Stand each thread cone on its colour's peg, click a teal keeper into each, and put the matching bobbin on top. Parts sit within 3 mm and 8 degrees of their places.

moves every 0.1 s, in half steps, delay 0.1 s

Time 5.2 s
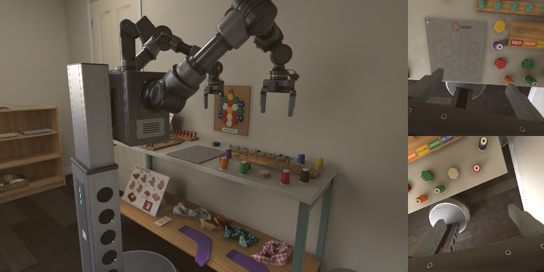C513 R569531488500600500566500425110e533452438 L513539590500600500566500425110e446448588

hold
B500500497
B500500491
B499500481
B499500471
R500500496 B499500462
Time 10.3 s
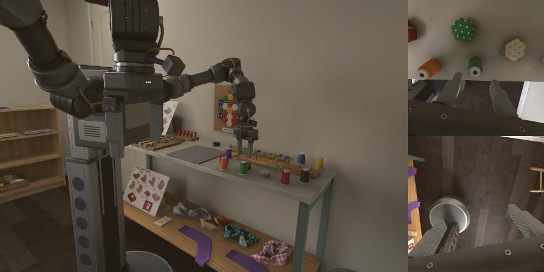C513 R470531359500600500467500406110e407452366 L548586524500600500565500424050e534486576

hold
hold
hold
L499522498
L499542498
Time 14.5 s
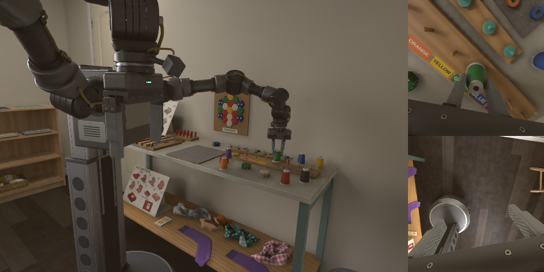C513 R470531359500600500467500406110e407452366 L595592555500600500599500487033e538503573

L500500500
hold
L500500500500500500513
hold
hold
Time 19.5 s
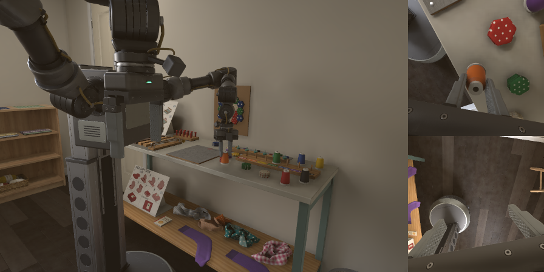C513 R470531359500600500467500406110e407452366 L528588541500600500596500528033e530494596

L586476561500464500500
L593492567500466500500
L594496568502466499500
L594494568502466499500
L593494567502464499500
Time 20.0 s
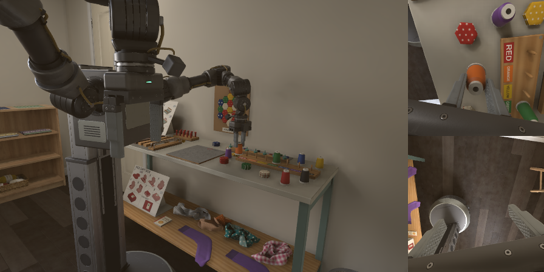C513 R470531359500600500467500406110e407452366 L548581556499600499584501555033e524493608

L594498568502464499500e500502500
L590502566501466497500e506500490
L574508552501472497500
L553512538501478497500
L528510519502488499500
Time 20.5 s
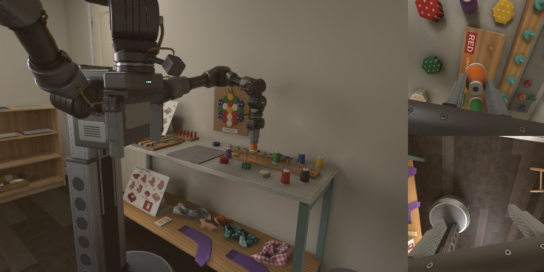C513 R470531359500600500467500406110e407452366 L569581572499600499564501576033e524494608

hold
hold
hold
L500500500
L500510500
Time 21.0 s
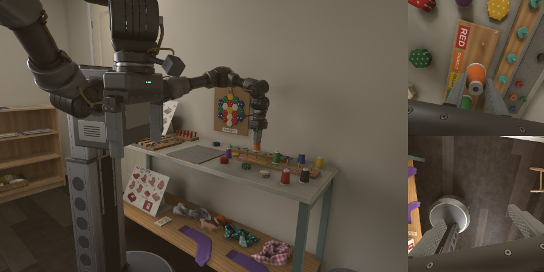C513 R469531359500600500467500406110e407452366 L573582574500600500560500580033e525495607

L500524500
L497542499
L498556501
L498550501
L500528500
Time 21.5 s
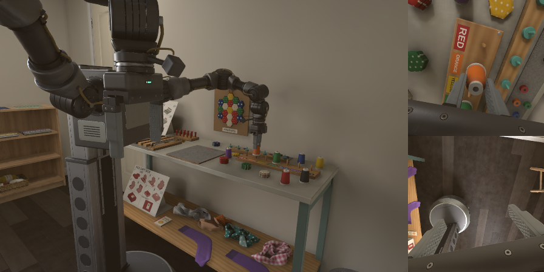C513 R469531359500600500467500406110e407452366 L573590574500600500560500580033e526498606

hold
hold
hold
L500500500500500500514
hold
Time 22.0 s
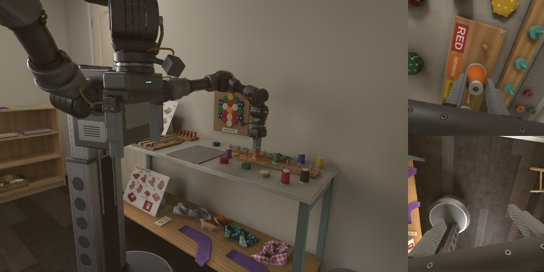C513 R469531359500600500467500406110e407452366 L573593574500600500560500580033e527500606

hold
hold
hold
hold
L500470500500500500504
L496442502
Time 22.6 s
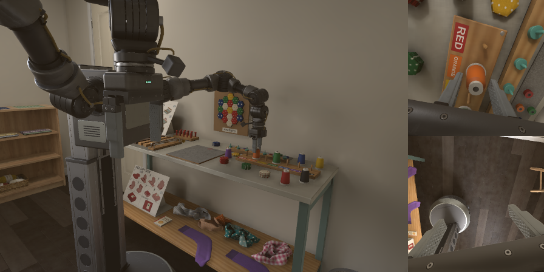C513 R470531359500600500467500406110e407452366 L573593574500600500560500580047e527500606

L480430501
L458442501
L428460504
L406474506e457488556
L391480507e451492562
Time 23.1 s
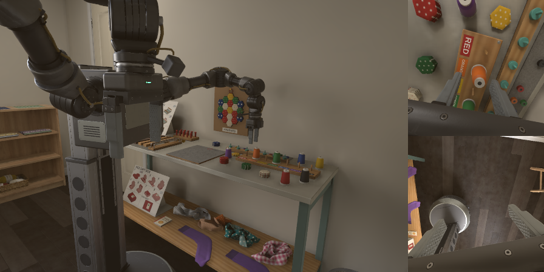C513 R469531359500600500467500406110e407452366 L565580574500600500560500580051e521494612

L388482506e450486555
L387482504e451490550
L392484504e456498545
L403486505e463504537
L424488506e472506528
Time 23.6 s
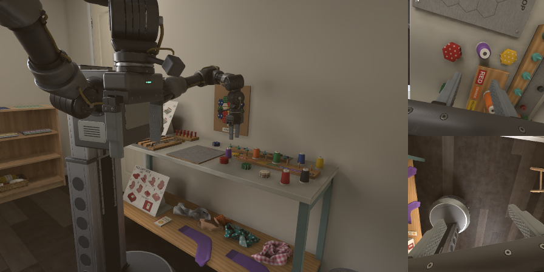C513 R469531359500600500467500406110e407452366 L539575575501600500560499580051e509492626

L454494503e483502515
hold
hold
hold
hold
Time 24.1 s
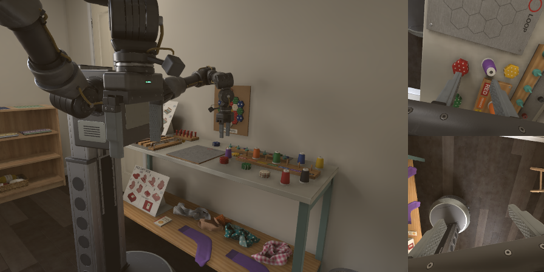C513 R469531359500600500467500406110e407452366 L529574576500600500560500580051e505493630

R500496500 L498496501
R500486500e500486500 L498486501e500488500
R500472500e500472500 L499472498e500472500
R500458500e500458500 L499458498e500458500
R498448501e499452503 L500448500e498452501
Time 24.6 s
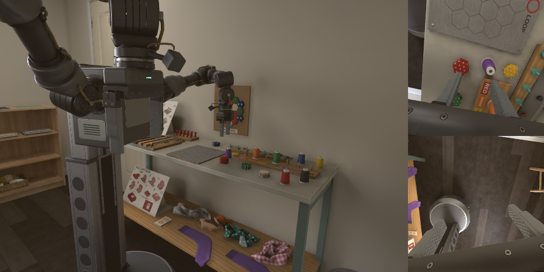C513 R470528359500600500467500406110e407449366 L529571576500600500560500580051e505491630

R498442501e500448504 L500442500e498450501
R498448501e499452503 L500448500e498452501
R500456500e500456500 L500456500e500456500
R500460500e501458497 L500460500e500458500
R502456499e500454500 L502454499e500454500
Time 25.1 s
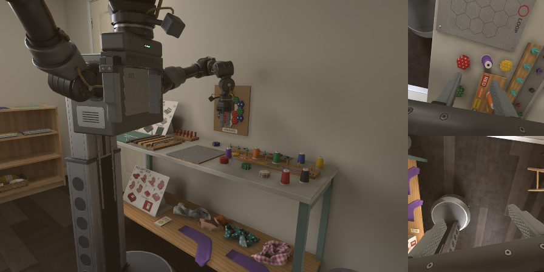C513 R469516359500600500467500406110e407438367 L528559576500600500560500580051e505479630

R500454500e500454500 L500454500e500454500
R500456500e500454500 L500456500e500454500
R498454501e500454500 L498456501e500454500
R500454500e500454500 L500454500e500454500
R500456500e499456498 L500456500e500456500
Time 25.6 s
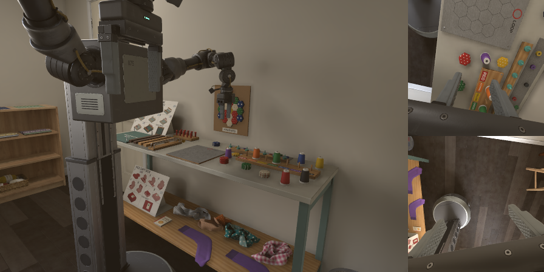C513 R470505359500600500467500406110e407426367 L529548576500600500560500580051e505468630

R500464500e500460496 L500464500e502458499
R500476500e501470493 L500476500e502468499
hold
hold
hold
